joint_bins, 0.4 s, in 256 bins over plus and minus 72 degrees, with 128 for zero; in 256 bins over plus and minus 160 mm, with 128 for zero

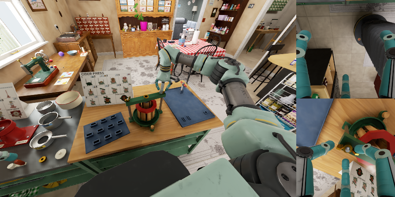R joints 94 45 -92 79 -123 111 90, 567 -307 249, 0 0 -100, 3 100 0, 44, tips 0 -35 147, 20 18 145, -25 14 147. L joints 102 78 -68 132 -126 149 -70, 292 381 365, 0 0 -100, 36 -93 0, 142, tips 0 82 147, 71 -41 147, -71 -41 147. Torso joints 429. Base. Head -22 43. Camera 101 -11 672, 68 -28 -68, -37 -93 1

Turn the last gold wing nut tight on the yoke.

136 133 127 126 127 137 134 72 128 129 128 131 127 129 128 128 128 128 128 128 129 128 128 129 255 128 128 128 128 128 128 128 128 128 128 128 128 128 128 128
